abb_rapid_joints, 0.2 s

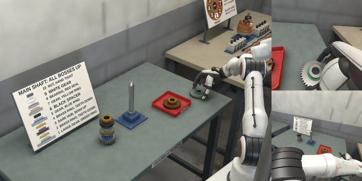R joints 47 49 74 43 49 -66, 684 -420 22, 17 39 -91, 92 -40 1, 64, tips 22 8 177, 21 124 178, 9 62 91, -14 59 81, -31 58 74. Torso joints 523. Base. Camera -439 1083 1202, 63 -56 -54, -66 -75 1
MoveAbsJ [47.1,48.6,73.9,42.6,49.2,-66.0], vmax, fine, tool0;
g_MoveTo 63.7;
Set_thumb [21.6,8.0,176.6];
Set_index [21.2,124.4,178.4];
Set_middle [8.9,61.5,91.2];
Set_ring [-13.7,58.7,81.2];
Set_little [-30.7,58.2,73.5];
Set_torso [523.0];
Set_base [0.0,0.0,0.0];

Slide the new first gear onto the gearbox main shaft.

MoveAbsJ [47.2,47.8,74.1,42.7,49.5,-66.1], vmax, fine, tool0;
g_MoveTo 49.2;
Set_thumb [23.1,40.2,173.6];
Set_index [23.6,92.5,176.0];
Set_middle [8.9,63.5,89.1];
Set_ring [-14.8,60.6,79.2];
Set_little [-30.8,59.2,72.5];
Set_base [0.1,0.0,0.0];
